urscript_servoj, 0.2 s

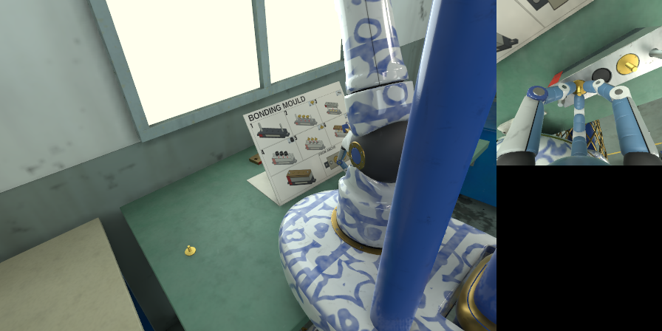R joints 24 25 -28 140 32 22 69, 247 -225 888, 0 1 -100, -86 -50 0, 14, tips 0 -14 145, 14 8 145, -12 7 146. Torso joints 577. Base. Camera -137 398 1375, 72 -46 -52, -59 -79 -12
servoj([0.4272, 0.4284, -0.4926, 2.4429, 0.5631, 0.3785, 1.2008])
rq_move(231)
set_thumb([0.000, -0.014, 0.145])
set_index([0.014, 0.008, 0.145])
set_middle([-0.012, 0.007, 0.146])
set_torso([0.577])
set_base([0.000, 0.000, 0.0000])

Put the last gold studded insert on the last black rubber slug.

servoj([0.4082, 0.4141, -0.5135, 2.4434, 0.5455, 0.3929, 1.2170])
rq_move(225)
set_thumb([0.000, -0.017, 0.146])
set_index([0.016, 0.009, 0.146])
set_middle([-0.015, 0.009, 0.146])
